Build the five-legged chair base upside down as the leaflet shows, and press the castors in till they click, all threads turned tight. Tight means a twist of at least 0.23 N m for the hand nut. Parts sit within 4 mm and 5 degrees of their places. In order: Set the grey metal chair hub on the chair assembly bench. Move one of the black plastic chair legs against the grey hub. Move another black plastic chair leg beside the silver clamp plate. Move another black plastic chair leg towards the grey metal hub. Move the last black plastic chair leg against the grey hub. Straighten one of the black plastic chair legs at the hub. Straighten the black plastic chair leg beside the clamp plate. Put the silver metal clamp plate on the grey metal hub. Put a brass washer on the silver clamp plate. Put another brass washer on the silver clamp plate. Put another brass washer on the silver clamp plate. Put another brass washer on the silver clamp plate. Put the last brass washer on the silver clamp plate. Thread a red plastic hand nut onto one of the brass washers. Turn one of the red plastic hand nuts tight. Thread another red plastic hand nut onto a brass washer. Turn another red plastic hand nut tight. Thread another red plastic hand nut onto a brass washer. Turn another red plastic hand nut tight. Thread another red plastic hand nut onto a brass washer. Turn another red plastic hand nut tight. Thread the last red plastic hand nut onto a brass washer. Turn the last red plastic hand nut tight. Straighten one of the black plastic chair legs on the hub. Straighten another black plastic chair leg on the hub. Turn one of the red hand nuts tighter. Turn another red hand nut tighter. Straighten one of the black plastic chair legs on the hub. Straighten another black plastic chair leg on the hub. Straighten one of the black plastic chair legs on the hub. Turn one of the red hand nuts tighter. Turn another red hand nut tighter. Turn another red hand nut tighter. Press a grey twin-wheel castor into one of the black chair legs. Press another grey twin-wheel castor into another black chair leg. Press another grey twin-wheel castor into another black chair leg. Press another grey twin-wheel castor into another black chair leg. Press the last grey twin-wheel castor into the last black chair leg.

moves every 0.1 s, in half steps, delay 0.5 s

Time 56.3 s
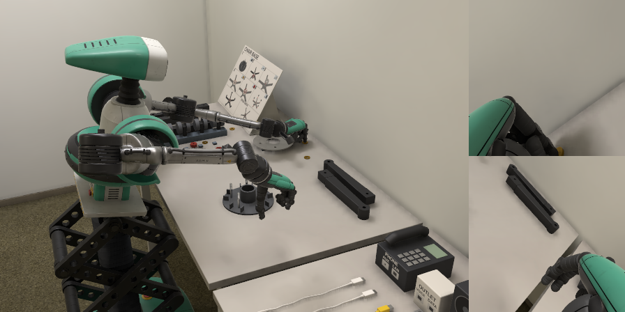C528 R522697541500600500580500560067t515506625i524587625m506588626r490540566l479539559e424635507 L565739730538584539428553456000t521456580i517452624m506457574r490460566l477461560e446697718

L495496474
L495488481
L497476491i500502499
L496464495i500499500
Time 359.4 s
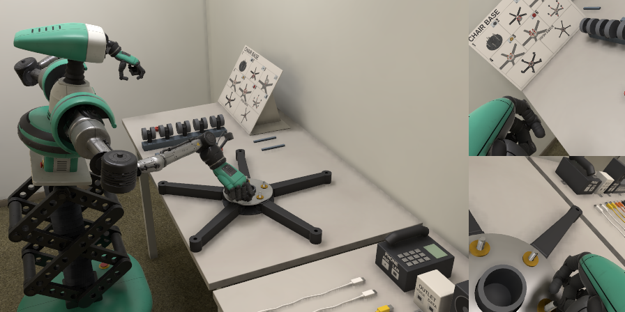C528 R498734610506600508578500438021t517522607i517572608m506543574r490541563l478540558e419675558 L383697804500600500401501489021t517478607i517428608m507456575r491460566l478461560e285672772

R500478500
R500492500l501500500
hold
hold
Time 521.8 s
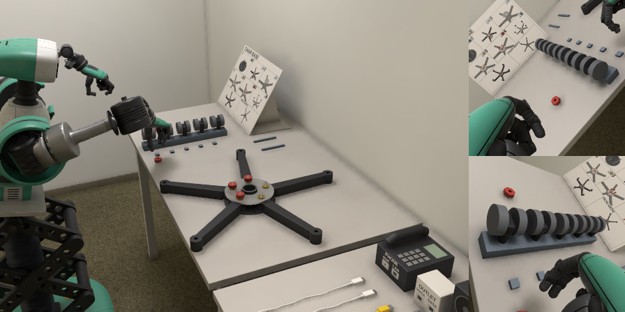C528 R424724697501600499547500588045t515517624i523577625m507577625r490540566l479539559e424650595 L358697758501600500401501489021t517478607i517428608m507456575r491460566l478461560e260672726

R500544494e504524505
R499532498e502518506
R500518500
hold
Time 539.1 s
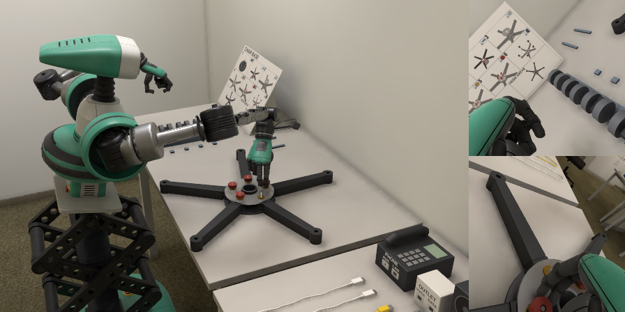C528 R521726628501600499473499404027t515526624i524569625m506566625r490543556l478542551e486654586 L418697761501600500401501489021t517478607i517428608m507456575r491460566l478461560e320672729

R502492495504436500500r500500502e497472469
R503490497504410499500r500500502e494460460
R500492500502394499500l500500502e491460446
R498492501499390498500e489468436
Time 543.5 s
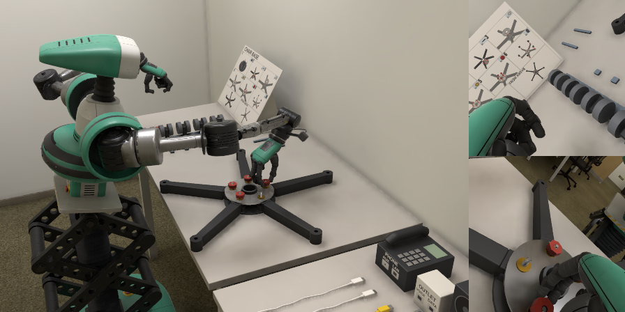C528 R522726628501600499412500452023t515529624i524566625m506567625r490540564l479539558e488665584 L418697761501600500401501489021t517478607i517428608m507456575r491460566l478461560e320672729

R499496503502614499500
R499494503502614499500e464488392
R501494504504612499500i497487496r500501498l500501498
R501494504504610499500e456474416
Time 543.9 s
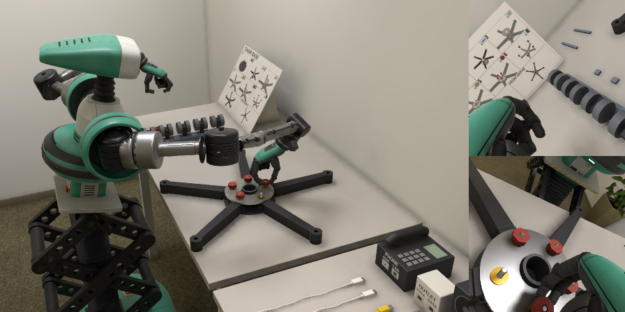C528 R522726628500600498402501519021t515530623i524566625m506566624r490540561l479540555e488667572 L418697760501600500401501489021t517478607i517428608m507456575r491460566l478461560e320672729

R501494504504606499500
R502494506502594499500m500492497r499501499l500501499e470460460
R502494506502582499500
R502494506502574499500
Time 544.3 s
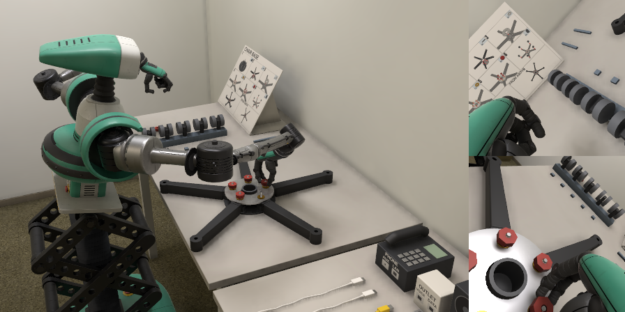C528 R522726628499600498439501579021t516530623i525566625m506566624r490541558l479540553e483665550 L418697760501600500401501489021t517478607i517428608m507456575r491460566l478461560e320672729

R502494506502572499500e493490492 Le500500500
R502494506502574499500e499514496
R504492505502578499500t503525492i499490497r500501500e509524507
R504492505502586499500e518508525
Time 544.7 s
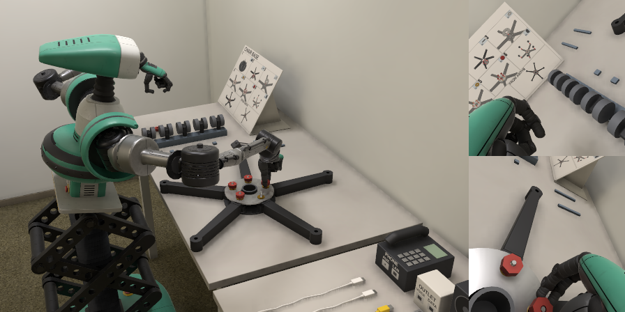C528 R522727627499600499520501598021t516529624i524565625m506565624r490542556l478541551e475659537 L418697760501600500401501489021t517478607i517428608m507456575r491460566l478461560e320672729

R504494505500598500500e531496548
R507494506499608498500t506525491
R506496504499614498500e545486592
R506494504500614500500
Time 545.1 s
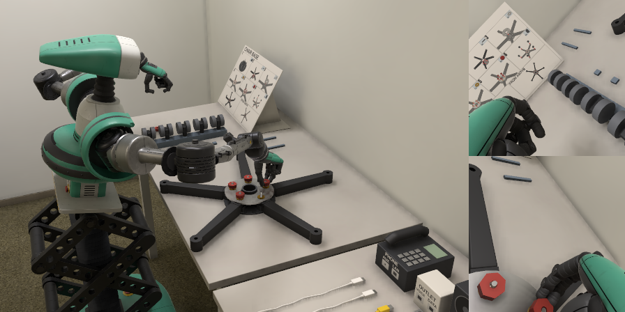C528 R522727628498600500567501574022t514528624i523564625m506565624r490542556l478542551e473657534 L418697760500600500401501489021t517478607i517428608m507456575r491460566l478461560e320672729

R508496504498614501500
R508498504496616501500t508525491e530510604
R505498502496616501500
R505500502499616503500e512498596
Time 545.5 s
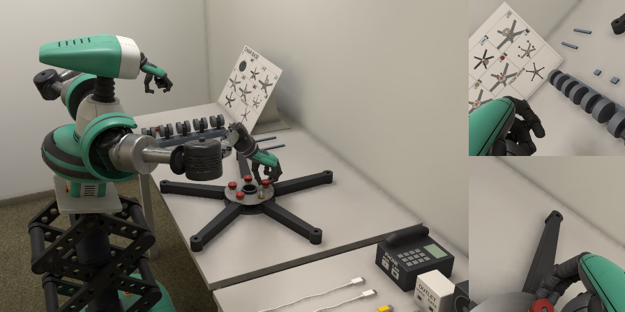C528 R522727628498600502599501514021t512528624i524564625m506565624r490543556l478542550e478658542 L418697760500600501401500489021t517478607i517428608m507456575r491460566l478461560e320672729

R503502501499614503500t509525492i498490497m499491497e502472597
R503500501497608503500e495470585
R503500501497596503500e493482567
R502504499499584503500t507523492i497488496e493486556
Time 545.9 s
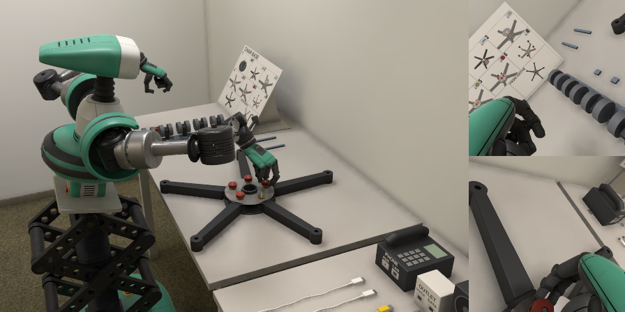C528 R522727628500600502584501445021t512529624i524564625m506565624r490543556l478542550e486658562 L418697760501600501401501489021t517478607i517428608m507456575r491460566l478461560e320672729

R502502499499554503500e492486537
R502502499499522503500
hold
hold
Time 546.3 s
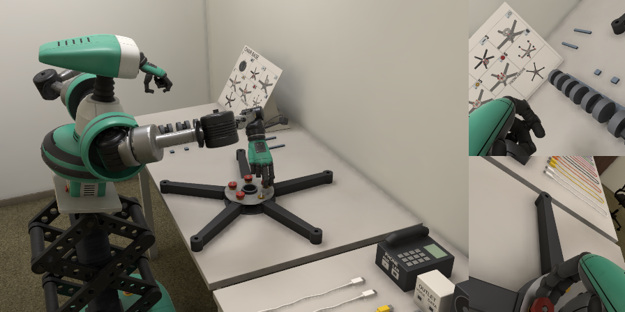C528 R522726628502600501508501400021t514530624i525565625m505566624r490543556l478542550e487655580 L418697761501600501401501489021t517478607i517428608m507456575r491460566l478461560e319672729

Rt502512496i499492498m501495498
R502502499500500500500t500501500i500499500m500499500
Rt500499500i500501500m500501500
Rt500499500i500502500m500502500
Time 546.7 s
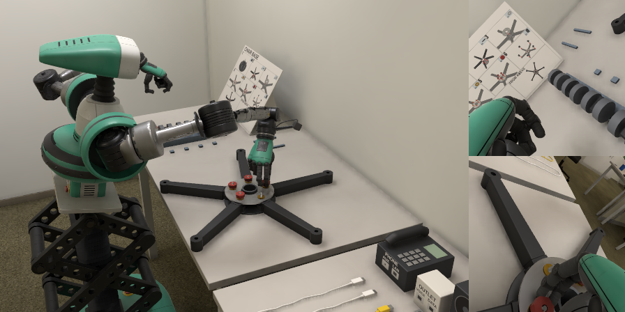C528 R522726628501600500468500405021t517531624i524566625m505566624r490543556l478542550e485652588 L418697761501600500401501489021t517478607i517428608m507456575r491460566l478461560e320672729

Rt500499500i500502500m500502500
Rt501498500i500502500m500503500
Rt500494500i500503500m501505500r500499502l500499501
Rt499494500m501505500r500498506l501498505
Rm501503501r500499504l500499504
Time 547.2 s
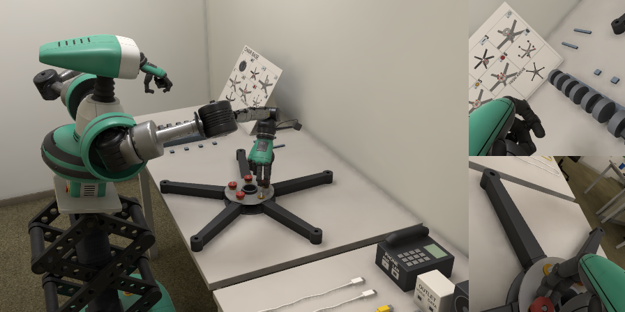C528 R522726628502600500467501405024t517529624i524568626m505567625r490543556l478542550e485652588 L418697760501600500401501489021t517478607i517428608m507456575r491460566l478461560e320672729

Rt499498500m501499501r500497504l500500504
R499498498500488500500r500498504l501499504
R499494498500460500500l501499504
R499490498500430500500t499500500e494466479
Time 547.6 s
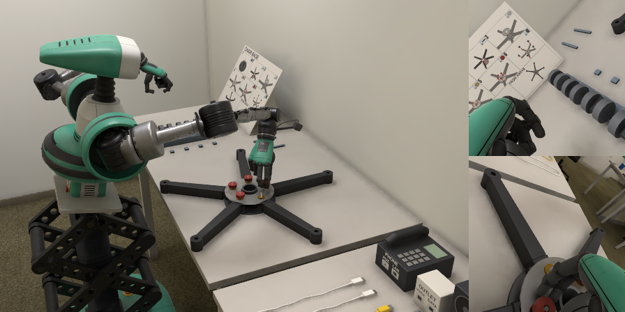C528 R522726628502600500467500405032t517525624i524571626m505572625r490542557l478541551e485652588 L418697760500600500401501489021t517478607i517428608m507456575r491460566l478461560e320672729

R497490499500404500500r500501502e491454463
R498490501500390500500l500500501e488454445
R498490501502386499500
R498492501502384499500e493490411
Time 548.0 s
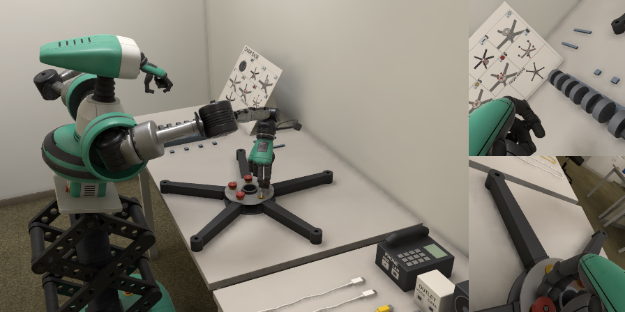C528 R522726628501600500474500403036t516522624i524572626m506572626r490539563l479539557e485652588 L418697761500600500401501489021t517478607i517428608m507456575r491460566l478461560e320672729

R498494501501384497500e491508395
R501494502501384497500e486522386
R500494500501384497500e477534380
R500492500501384497500
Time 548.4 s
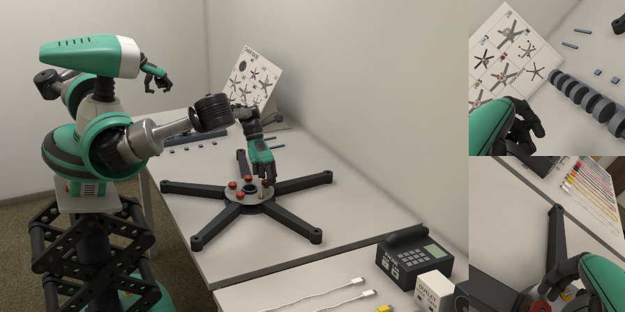C528 R522724628501600501543500410035t515522624i524572626m506572626r490540566l478539559e484644580 L418697761501600500401501489021t517478607i517428608m507456575r491460566l478461560e320672729

R499494498499386498500
R501496497499392498500
R501498497502406499500
R503500497502416499500
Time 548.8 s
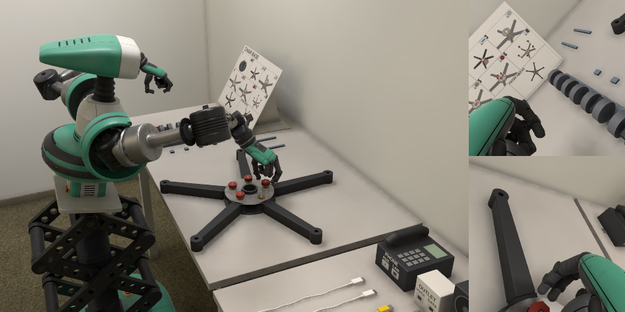C528 R522724628499600501596501473035t515522624i524572626m506572626r490540566l478539560e482644559 L418697761501600500401501489021t517478607i517428608m507456575r491460566l478461560e320672729

R504500499502422499500
R504500499503424501500
R504500499501426502500
R503502497501424502500
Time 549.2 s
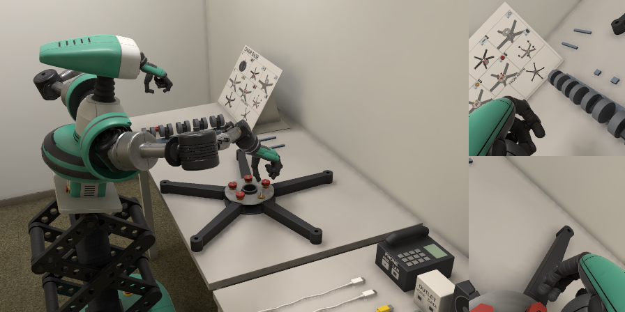C528 R522723628499600499586501551035t515522624i524572626m506572626r490540566l478539560e475651539 L418697760501600500401501489021t517478607i517428608m507456575r491460566l478461560e320672729

R502502499501416502500
R502502499500408500500
R502504499498398501500
R500504500498390501500e544518586
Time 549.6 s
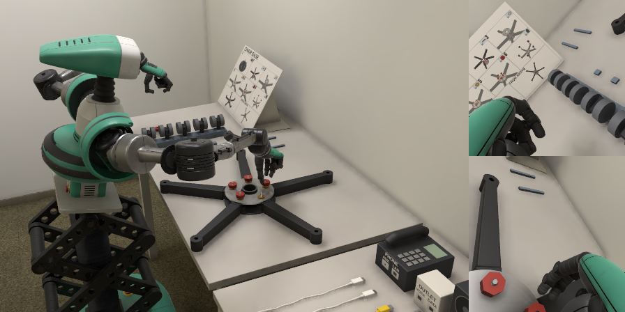C528 R522723628500600500544500590035t515522624i524572626m506572626r490540566l478539560e473655535 L418697761501600500401501489021t517478607i517428608m507456575r491460566l478461560e320672729

R500506500501384502500
R500506500501382502500e534510611
R500508500498382501500
R500506500497384499500
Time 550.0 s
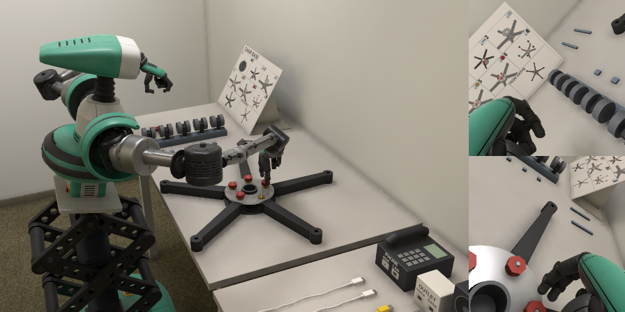C528 R522723628500600499482501598035t515522624i524572626m506572626r490540566l478539560e477661540 L418697760501600500401501489021t517478607i517428608m507456575r491460566l478461560e320672729

R499508498496384500500e507502606
R499508498496388500500e501494589
R500504500497426499500
R502502499497470499500
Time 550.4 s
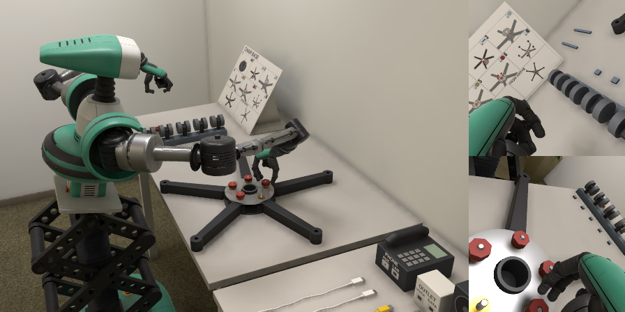C528 R522724628500600500421500561035t515522624i524572626m506572626r490540566l478539560e486665559 L418697760500600501401501489021t517478607i517428608m507456575r491460566l478461560e320672729

hold
hold
hold
hold
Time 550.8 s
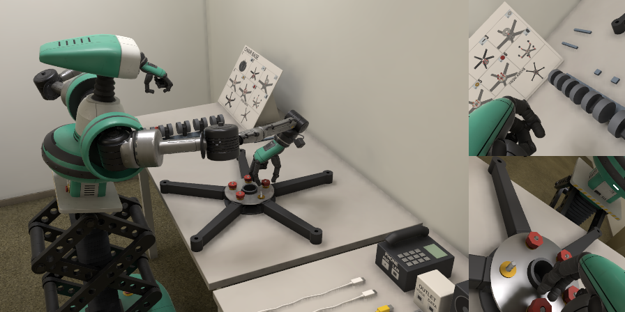C528 R522725628500600500402500482035t515522624i524572626m506572626r490540566l478539560e488665580 L418697761500600500401501489021t517478607i517428608m507456575r491460566l478461560e320672729

R497502499t500504501i500494500m500494500
Rt500510501
Rt500505500i500494500m500494500
R500500500500504500500t500506500i500495500m500494500
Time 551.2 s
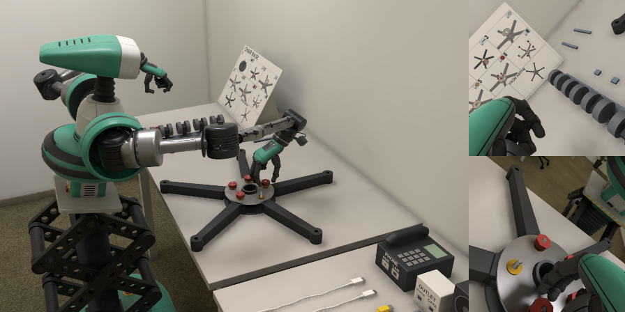C528 R522726628500600500405500470035t515522624i524572626m506572626r490540566l478539560e488665582 L418697760500600500401501489021t517478607i517428608m507456575r491460566l478461560e320672729

R500500500500528500500t501509497i499496499m500495498r500500499l501500499
R500500500500558500500t502518494i498492497m500492496r500500497l501500497
R499500498500586500500t503522492i498490496m499490495e501500438
R499498498502604499500t503522493i498489497r500500497l501500497
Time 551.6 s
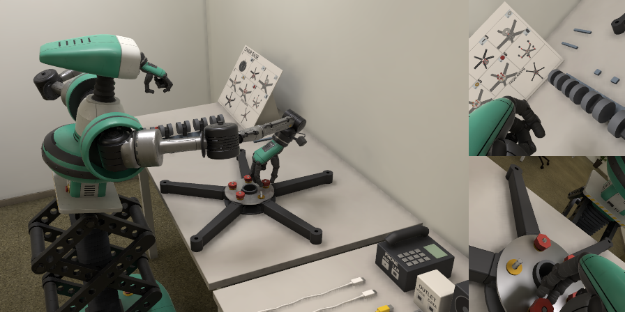C528 R522726628500600499405500470025t515527625i524567626m506567626r490540566l478539560e488666582 L418697760501600500401501489021t517478607i517428608m507456575r491460566l478461560e320672729

R500496500502614499500t503525491i498488496m499489495r500500497e487494394
R500494500502618499500l500500498
R500494500502618499500r500500497l500500498e466488385
R499494503504616499500l500500498
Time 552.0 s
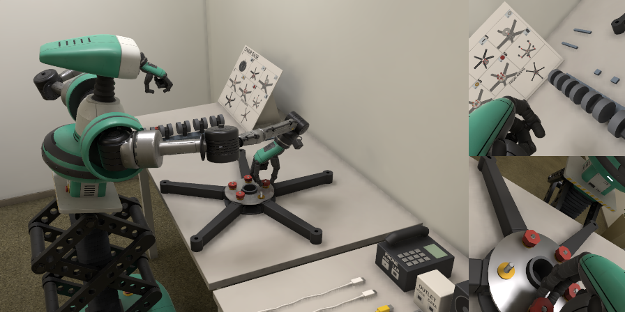C528 R522726628500600499400500498022t515528624i524565625m507565625r490540564l479539558e488667579 L418697761500600500401501489021t517478607i517428608m507456575r491460566l478461560e320672729

R499494503504612499500i498487496r500501497l500501498e458478409
R501492502504608499500
R501492502504596499500
R500492504504584499500r500501499l500501498e476472468
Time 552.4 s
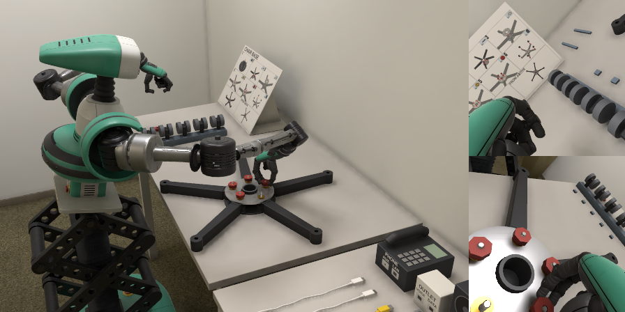C528 R522727628500600498423501564021t514529624i524565625m505565625r490540561l479539555e486666559 L418697760501600500401501489021t517478607i517428608m507456575r491460566l478461560e320672729

R500492504503578501500e483466483
R500492504503574501500e487480488
R501492504502572499500r499501499l500501500e495506493
R501492504502574499500e501522497
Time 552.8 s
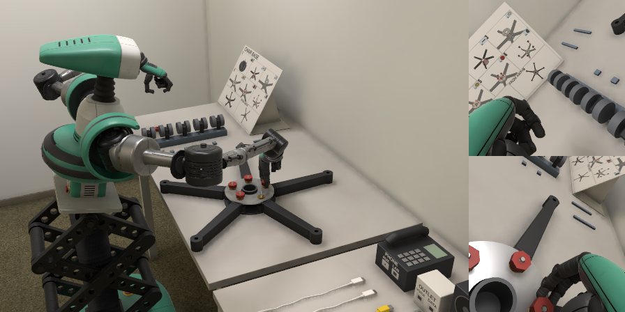C528 R522727628499600498494502600021t515529624i523565625m505565625r490541558l479540553e477662540 L418697760500600500401501489021t517478607i517428608m507456575r491460566l478461560e320672729

R503492503500584500500e512530510
R503492503500598500500e525516533
R503492503500608500500e537502561
R503492503500614500500e544494578
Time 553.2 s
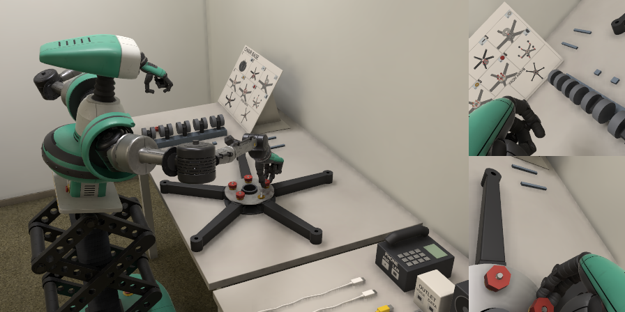C528 R522727628498600500556501583021t514529624i523565625m505564625r490542557l478541551e473657534 L418697760500600500401500489021t517478607i517428608m507456575r491460566l478461560e320672729

R505494502500618500500e545494594
R504494500498618501500e541490606
R504494500496618501500e533494607
R504496500496620501500e525504602
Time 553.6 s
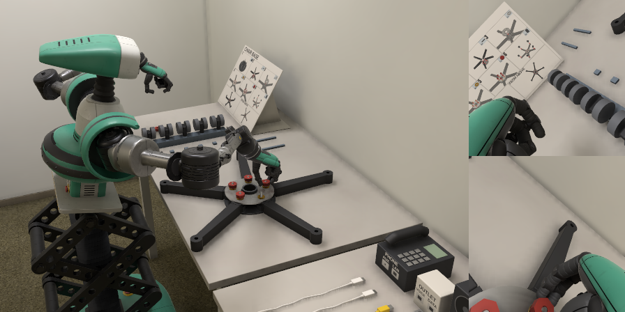C528 R521727628498600501594501534021t513529624i523565625m505564625r490542556l478542551e475662537 L418697760500600500401500489021t517478607i517428608m507456575r491460566l478461560e320672729

R502498499497620503500t506526491m501490496r500501499e515488603
R499500498497618503500e504460603
R499500498497608503500e495452591
R500498500497588503500
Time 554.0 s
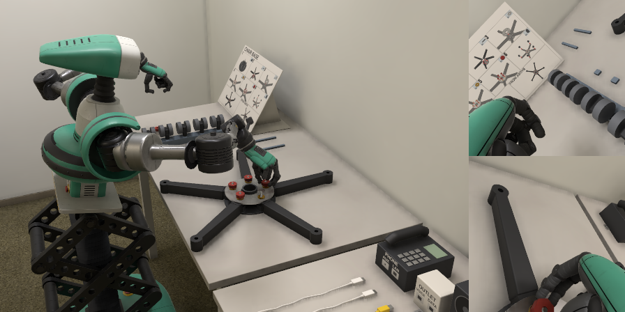C528 R522727628500600502588502453021t513528624i523564625m505564625r490542556l478542551e484660554 L418697760500600501401501489021t517478607i517428608m507456575r491460566l478461560e320672729

R499500498499572503500e498496546
R497502499499564503500t507525491m499489496e493484545
R497500499499546503500e490476538
hold
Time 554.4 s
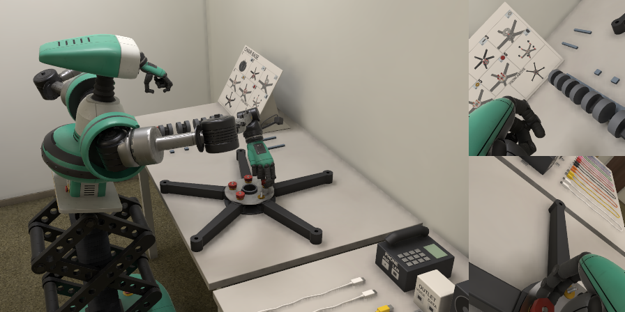C528 R522727628501600501523501403021t512529624i523564625m506565625r490543556l478542551e487657575 L418697760501600501401501489021t517478607i517428608m507456575r491460566l478461560e319672729

R499500498
hold
Rt504522493i499489497m500492497
Rt502509498i499496499m500497499
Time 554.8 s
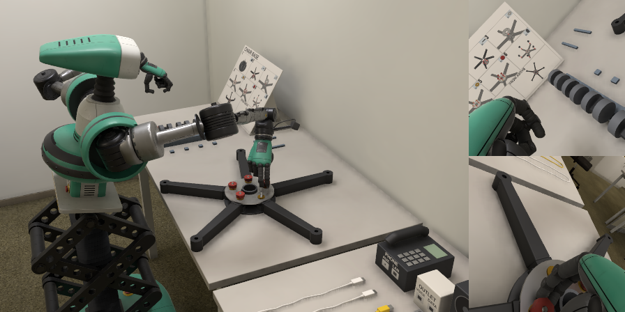C528 R522726628502600500472501404021t513529624i523564625m506565625r490543556l478542551e486653586 L418697760501600501401501489021t517478607i517428608m507456575r491460566l478461560e320672729

Rt500499500i500501500m500501500
Rm500501500
Rt500499500i500502500m500502500
Rt500499500i500502500m500502500
Rt500496500i500505500m500505500r500500501
Rt500495499m500505500r500499502l500500503
Rt501496500r500498506l501498505
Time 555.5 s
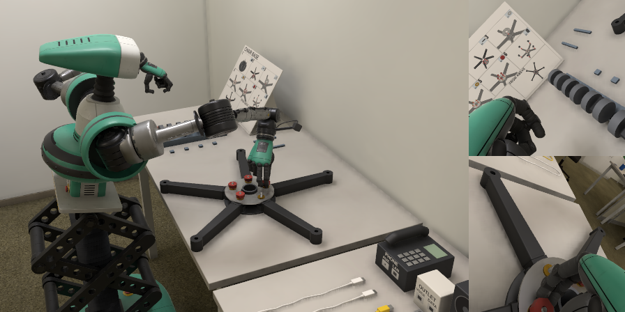C528 R522726628501600500468500405024t515527625i524566625m506565625r490543556l478542551e485651588 L418697761501600500401501489021t517478607i517428608m507456575r491460566l478461560e320672729

Rt501499500m501502500r500499503l501497506
R500498500500498500500i500501500r500497504l501498504
R500496500500476500500t500501500r500498504
R500492500500448500500l500500502
R500490500500418500500e492462473
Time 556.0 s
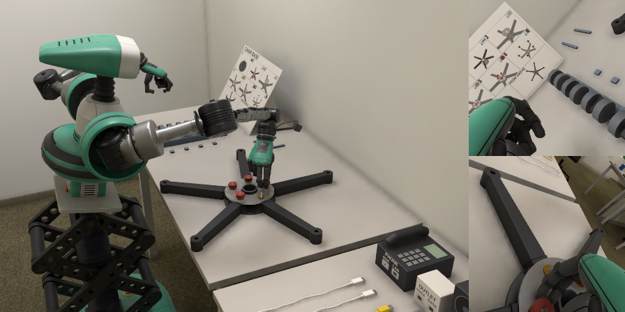C528 R522726628501600500468500405033t514523624i524570625m506570625r490543557l478542552e485651588 L418697760500600500401501489021t517478607i517428608m507456575r491460566l478461560e320672729

R501490502502396499500r500501501e489454457
R500490500501386497500r500501501e489460436
R498492501499382498500r500501501e493482417
R499490503499382498500e495506400
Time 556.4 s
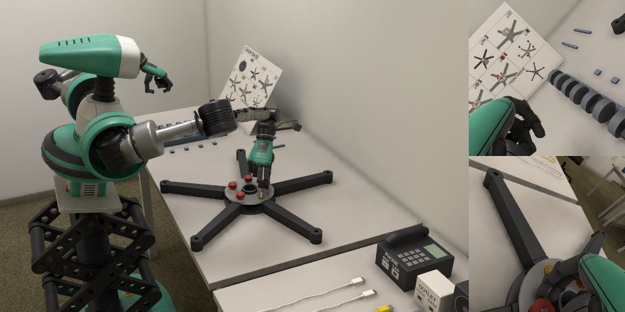C528 R522726628501600500474500403036t515521624i524572625m507572625r490539563l479539558e485650587 L418697761500600500401501489021t517478607i517428608m507456575r491460566l478461560e320672729

R499492503502382499500e489516389
R500494500502384499500e482530381
R500494500501384497500
R499496498501384497500
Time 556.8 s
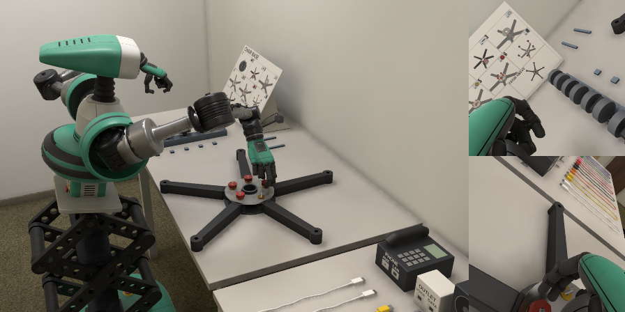C528 R522725628500600501533501405036t515522624i524572625m507572625r490540565l478539559e483643578 L418697761500600500401500489021t517478607i517428608m507456575r491460566l478461560e320672729

R499496498501386497500
R501498497501398497500e468522437
R501498497502414499500
R503498497500424500500
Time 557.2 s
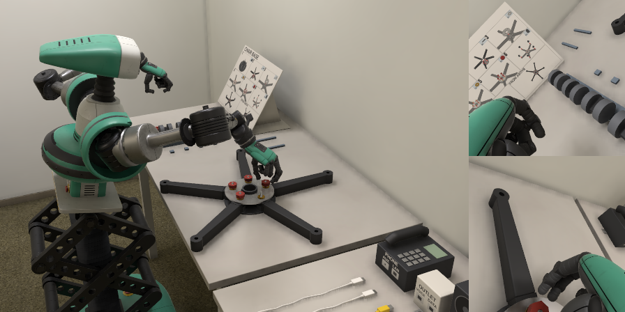C528 R522724628499600501596501474036t515522624i524572625m507572625r490540566l478539559e481645556 L418697761501600500401501489021t517478607i517428608m507456575r491460566l478461560e320672729

R503502497501426502500
R504502499501426502500
R504502499501426502500
R503502497501420502500
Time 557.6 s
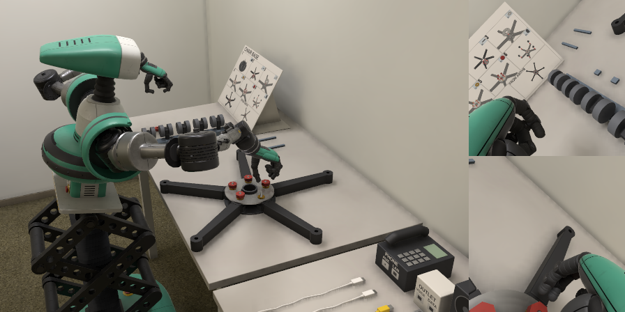C528 R522723628500600500585501552036t515522624i524572625m507572625r490540566l478539559e474651538 L418697760501600500401501489021t517478607i517428608m507456575r491460566l478461560e320672729

R501502497501410502500
R502502499500402500500
R501504502500394500500e542522574
R500506500499386503500
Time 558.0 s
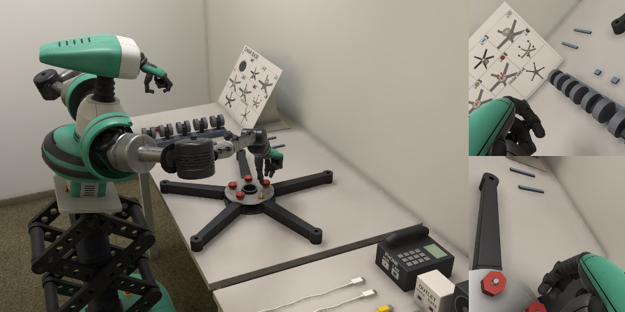C528 R522723628500600499544501590036t515522624i524572625m507572625r490540566l478539559e473655535 L418697761501600500401501489021t517478607i517428608m507456575r491460566l478461560e320672729

R500504500499382503500e540514609
R500506500498380501500
R500506500498380501500e523506620
R500508500498380501500
